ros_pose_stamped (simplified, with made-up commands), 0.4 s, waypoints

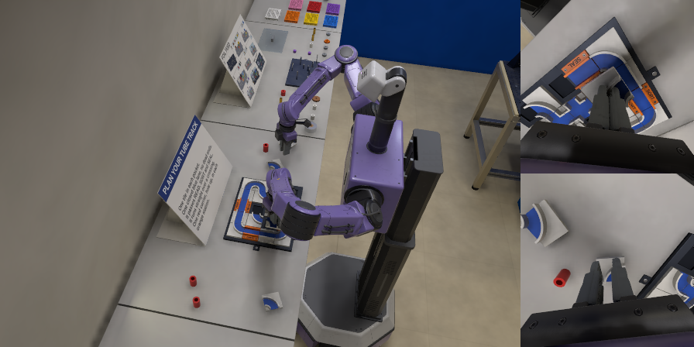R 379 -235 84, 0 1 -100, -60 80 1, 18. L 352 139 89, 1 1 -100, 72 70 1, 6. Base. Camera 237 1170 1425, 12 -68 -73, -98 -20 3
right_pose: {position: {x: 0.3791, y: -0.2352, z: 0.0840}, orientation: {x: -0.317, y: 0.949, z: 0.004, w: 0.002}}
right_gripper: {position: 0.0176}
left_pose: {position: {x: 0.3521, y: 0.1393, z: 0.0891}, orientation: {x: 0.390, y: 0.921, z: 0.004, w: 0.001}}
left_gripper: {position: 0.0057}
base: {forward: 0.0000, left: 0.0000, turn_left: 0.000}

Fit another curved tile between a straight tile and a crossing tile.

right_pose: {position: {x: 0.3801, y: -0.3379, z: 0.0653}, orientation: {x: -0.150, y: 0.989, z: 0.001, w: -0.001}}
left_pose: {position: {x: 0.3179, y: 0.0629, z: 0.0722}, orientation: {x: 0.379, y: 0.926, z: 0.000, w: 0.003}}
left_gripper: {position: 0.0000}
